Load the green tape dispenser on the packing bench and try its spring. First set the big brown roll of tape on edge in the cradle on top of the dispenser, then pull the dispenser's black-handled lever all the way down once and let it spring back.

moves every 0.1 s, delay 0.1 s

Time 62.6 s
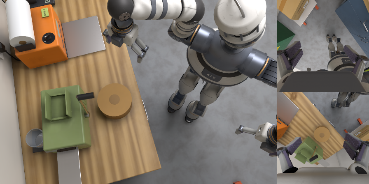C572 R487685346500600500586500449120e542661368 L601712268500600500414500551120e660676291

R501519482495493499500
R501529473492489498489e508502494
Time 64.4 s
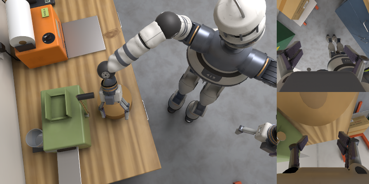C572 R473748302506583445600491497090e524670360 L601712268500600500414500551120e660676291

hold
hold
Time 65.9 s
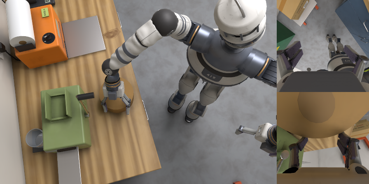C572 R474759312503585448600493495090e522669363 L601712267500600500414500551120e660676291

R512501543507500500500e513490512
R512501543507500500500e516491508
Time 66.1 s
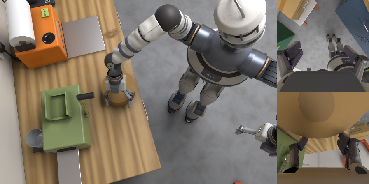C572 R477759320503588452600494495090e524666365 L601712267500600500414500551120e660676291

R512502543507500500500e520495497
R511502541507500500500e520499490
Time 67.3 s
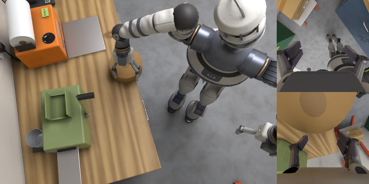C572 R485752349507590456598486487090e537664363 L601712268500600500414500551120e660676291

R505491527490512486505e477503505
R505494530489513486500e472505505
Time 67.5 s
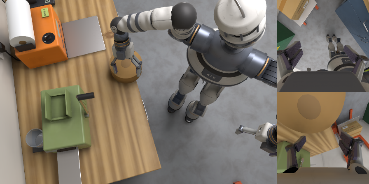C572 R486749353510586450595477481100e535664364 L601712267500600500414500551120e660676291

R505496531490513486504e468508504
R505495531490513486500e466509506
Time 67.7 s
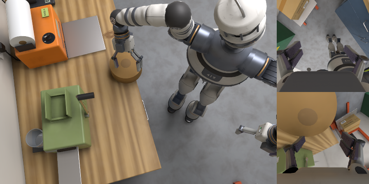C572 R487747359513581442591467475104e530664365 L601712267500600500414500551120e660676291

R504494531490513486504e467506516
R504495531490513486500e470503526
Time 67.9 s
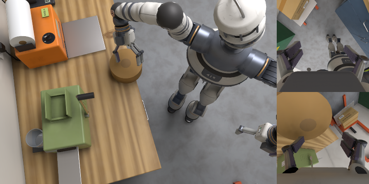C572 R489746365515575435585457470108e524666367 L601712267500600500414500551120e660676291

R504495531490513486504e474501534
R505494531489512486500e473503534
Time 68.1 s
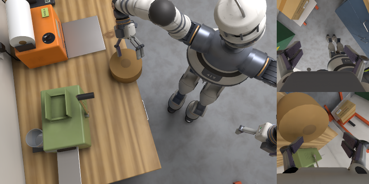C572 R489745371515569429578448466112e518667371 L601712267500600500414500551120e660676291

R505494531489512486505e470509528
R505495531490513486500e472511528
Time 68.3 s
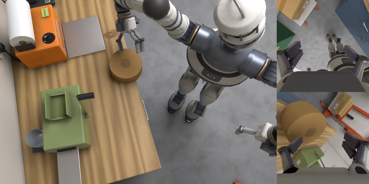C572 R491744377514562423570438464115e513667378 L601712267500600500414500551120e660676291

R505497530490513485500e476511532
R506500524489512486500e480510534
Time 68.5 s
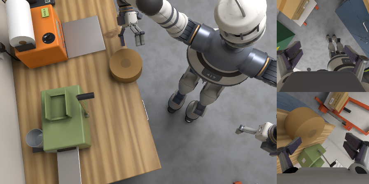C572 R492743383513555417560429463120e508669384 L601712268500600500414500551120e660676292

R508506517489511486500
R511515506488510486500
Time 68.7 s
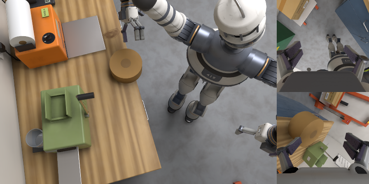C572 R493742388510547412550421464120e504671391 L601712267500600500414500551120e660676291

R514524496487509486500e472527526
R516529489486509486500e468535523
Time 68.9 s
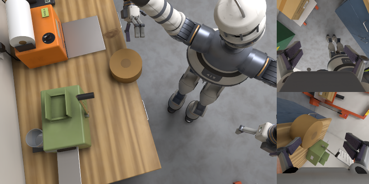C572 R495745390507539408540414467120e500674397 L601712268500600500414500551120e660676291

R516531487486509486500e469539525
R517530487487509486500e471545524
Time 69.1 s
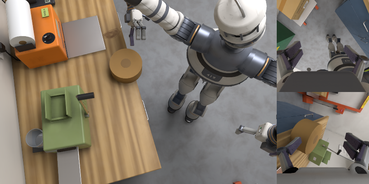C572 R498750388505529404530408474120e494680402 L601712267500600500414500551120e660676291

R517530488487509486500e475549528
R516530488488509487500e480551529
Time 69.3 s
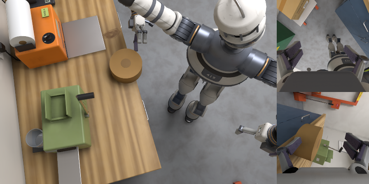C572 R501756385501518402520404482120e488689408 L601712268500600500414500551120e660676291

R515528489488508488500e485551528
R512522492491506490500e492541523
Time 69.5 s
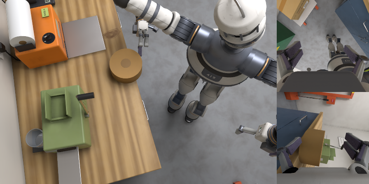C572 R504762383496509400510401491120e484699414 L601712268500600500414500551120e660676291

R508516495495504493500e497528516
R504508497498502497500e499511508
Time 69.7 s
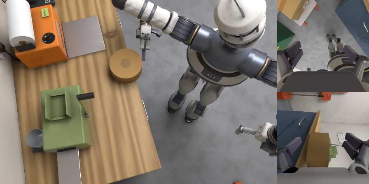C572 R507767381491501400503400498120e482709419 L601712267500600500414500551120e660676291

Re499504501
hold
